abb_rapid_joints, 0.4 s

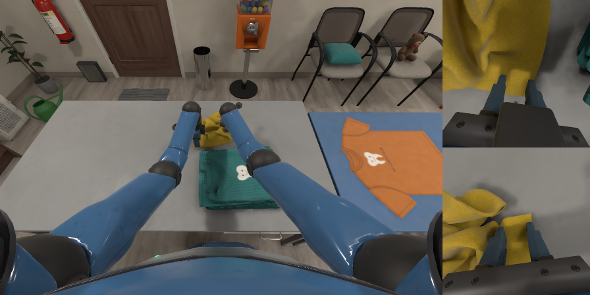R joints -18 47 37 -13 -68 -137, 723 -57 801, 33 -12 -94, -37 -93 -1, 35. L joints -9 40 52 0 -92 -80, 650 124 796, 0 0 -100, -100 -2 0, 35. Torso joints 637. Base. Head 0 56. Camera 98 0 1551, 56 0 -83, 0 -100 0
T_ROB_R: MoveAbsJ [-18.0,46.9,36.9,-13.4,-68.3,-137.1], vmax, fine, tool0;
T_ROB_R: g_MoveTo 35.1;
T_ROB_L: MoveAbsJ [-9.1,39.5,52.2,0.1,-91.6,-79.9], vmax, fine, tool0;
T_ROB_L: g_MoveTo 35.3;
Set_torso [637.3];
Set_base [0.0,0.0,0.0];
Set_head [0.0,56.0];

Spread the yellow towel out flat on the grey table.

T_ROB_R: MoveAbsJ [-17.9,47.7,34.4,-13.3,-67.2,-137.1], vmax, fine, tool0;
T_ROB_R: g_MoveTo 31.0;
T_ROB_L: MoveAbsJ [-9.1,39.7,51.2,0.1,-90.9,-79.9], vmax, fine, tool0;
T_ROB_L: g_MoveTo 31.3;
Set_base [0.1,0.0,0.0];
Set_head [-0.1,56.0];
